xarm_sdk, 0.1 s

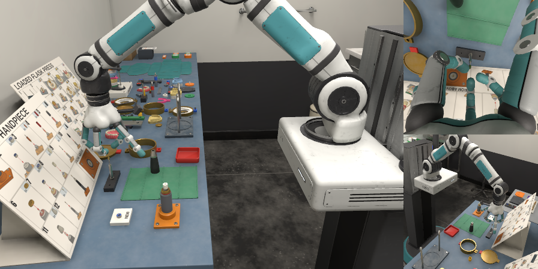R 660 -93 115, -2 -1 -100, 68 73 -2, 21, tips 0 -19 133, 112 -36 129, 11 15 133, -11 15 133, -112 -36 129. Base. Camera 392 720 558, -1 -90 -44, -100 1 -1
arm.set_servo_cartesian([659.8, -92.8, 114.5, -178.7, -0.2, 136.8])
arm.set_gripper_position(115)
arm.move_thumb(0.0, -18.6, 132.7)
arm.move_index(112.4, -36.5, 129.4)
arm.move_middle(11.0, 15.1, 132.6)
arm.move_ring(-11.2, 15.2, 132.9)
arm.move_little(-112.1, -36.4, 129.3)
base.move(0.0, 0.0, 0.0)

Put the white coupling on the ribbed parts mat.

arm.set_servo_cartesian([643.6, -78.5, 148.6, -178.6, -0.2, 141.3])
arm.set_gripper_position(116)
arm.move_index(112.6, -36.5, 129.3)
arm.move_middle(11.5, 15.2, 132.9)
arm.move_ring(-11.2, 15.1, 133.0)
arm.move_little(-113.1, -36.4, 129.3)
base.move(0.0, 0.1, 0.0)
